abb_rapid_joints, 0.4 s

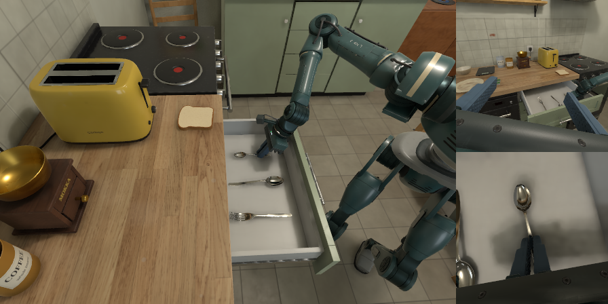R joints 66 107 -97 129 -132 56 84, 295 -500 16, 30 -29 -91, -70 -71 -1, 7. L joints 57 23 -3 136 -100 83 2, 361 76 448, 44 -89 -9, -88 -41 -25, 110. Torso joints 303. Camera 791 -237 697, -48 -41 -78, -67 74 2
T_ROB_R: MoveAbsJ [66.3,107.0,-97.0,128.6,-132.1,56.4,83.8], vmax, fine, tool0;
T_ROB_R: g_MoveTo 6.8;
T_ROB_L: MoveAbsJ [57.0,23.5,-2.7,135.7,-99.8,82.7,1.8], vmax, fine, tool0;
T_ROB_L: g_MoveTo 110.0;
Set_torso [303.1];

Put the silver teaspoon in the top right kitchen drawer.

T_ROB_R: MoveAbsJ [66.1,106.6,-97.3,128.0,-131.9,56.0,83.7], vmax, fine, tool0;
T_ROB_R: g_MoveTo 25.8;
T_ROB_L: MoveAbsJ [57.2,23.4,-3.0,135.6,-100.0,82.7,1.9], vmax, fine, tool0;
